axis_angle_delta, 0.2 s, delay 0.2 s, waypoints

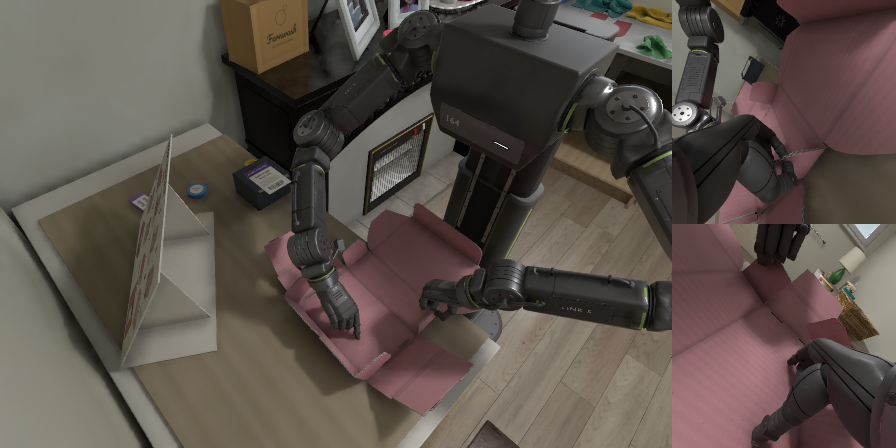R 490 -3 20, 0 0 -100, 3 100 0, 60, tips 13 -11 103, 10 87 104, 5 36 62, -8 34 55, -18 33 50. L 361 129 67, 28 0 -96, 0 100 1, 0, tips 15 -29 91, 17 -41 91, 5 -38 57, -8 -34 49, -18 -34 44. Base. Camera 825 305 824, -48 -48 -73, -73 69 2

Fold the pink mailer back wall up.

right position: -0.1 -0.1 -1.0; rotation: -0.41 0.91 0.03 0.3; gripper: 5.6; thumb: -0.1 0.4 0.1; index: 0.2 -0.2 0.1; middle: 0.0 0.0 0.0; ring: 0.0 0.0 -0.1; little: 0.0 0.0 0.0
left position: 6.4 -0.5 0.0; rotation: 0.00 1.00 0.03 18.1; gripper: 0.1; thumb: 0.2 -1.7 -1.0; index: 0.3 1.4 -1.1; middle: 0.0 0.0 -0.2; ring: 0.0 -0.1 -0.1; little: 0.0 0.0 0.0
base: 0.0 0.0 0.0
